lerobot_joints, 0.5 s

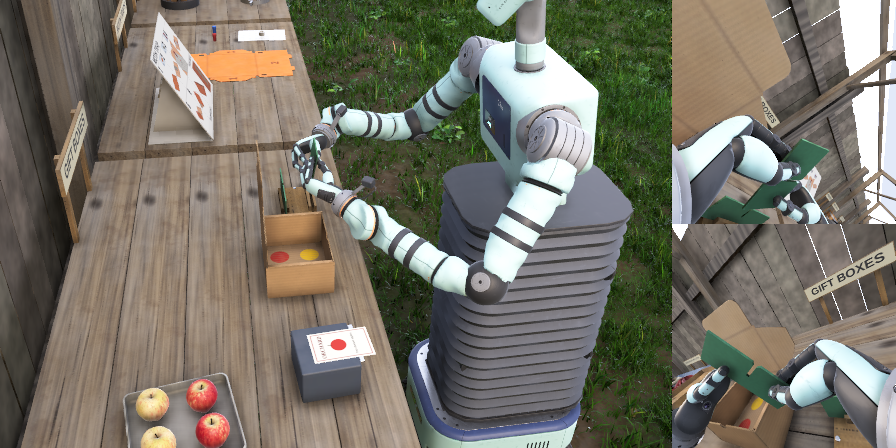R joints 27 31 -15 107 82 -47 63, 529 -76 159, 0 97 -26, 100 0 0, 0, tips 12 31 104, 18 42 105, 3 44 105. L joints 34 27 -37 99 22 6 111, 524 -20 203, 3 -95 32, -100 -5 -4, 0, tips 13 -30 105, 18 -42 106, 3 -43 106. Torso joints 228. Base. Camera 696 1411 1008, -13 -82 -56, -99 15 1
{"right_j1.pos": 27.1, "right_j2.pos": 31.0, "right_j3.pos": -14.9, "right_j4.pos": 106.9, "right_j5.pos": 82.3, "right_j6.pos": -47.3, "right_j7.pos": 62.9, "right_grip.pos": 0, "right_thumb_x.pos": 12.5, "right_thumb_y.pos": 31.5, "right_thumb_z.pos": 103.9, "right_index_x.pos": 17.8, "right_index_y.pos": 42.0, "right_index_z.pos": 105.4, "right_middle_x.pos": 3.1, "right_middle_y.pos": 43.9, "right_middle_z.pos": 104.7, "left_j1.pos": 33.7, "left_j2.pos": 26.5, "left_j3.pos": -37.3, "left_j4.pos": 99.1, "left_j5.pos": 22.5, "left_j6.pos": 6.5, "left_j7.pos": 110.7, "left_grip.pos": 0, "left_thumb_x.pos": 12.9, "left_thumb_y.pos": -30.1, "left_thumb_z.pos": 104.6, "left_index_x.pos": 17.6, "left_index_y.pos": -42.3, "left_index_z.pos": 105.6, "left_middle_x.pos": 3.5, "left_middle_y.pos": -42.9, "left_middle_z.pos": 105.6, "t1.pos": 228.0, "forward.pos": 0.0, "left.pos": 0.0, "turn_left.pos": 0.0}

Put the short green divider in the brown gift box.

{"right_j1.pos": 27.1, "right_j2.pos": 36.8, "right_j3.pos": -12.8, "right_j4.pos": 106.6, "right_j5.pos": 88.5, "right_j6.pos": -49.3, "right_j7.pos": 60.8, "right_grip.pos": 6, "right_thumb_x.pos": 12.5, "right_thumb_y.pos": 27.6, "right_thumb_z.pos": 104.4, "right_index_x.pos": 18.0, "right_index_y.pos": 44.7, "right_index_z.pos": 106.7, "right_middle_x.pos": 3.1, "right_middle_y.pos": 47.6, "right_middle_z.pos": 104.8, "left_j1.pos": 38.9, "left_j2.pos": 35.9, "left_j3.pos": -42.6, "left_j4.pos": 98.4, "left_j5.pos": 21.4, "left_j6.pos": 12.6, "left_j7.pos": 111.6, "left_grip.pos": 0, "left_thumb_x.pos": 13.8, "left_thumb_y.pos": -41.6, "left_thumb_z.pos": 101.1, "left_index_x.pos": 17.2, "left_index_y.pos": -36.1, "left_index_z.pos": 102.9, "left_middle_x.pos": 3.3, "left_middle_y.pos": -37.5, "left_middle_z.pos": 103.1, "t1.pos": 228.0, "forward.pos": 0.0, "left.pos": 0.1, "turn_left.pos": 0.0}
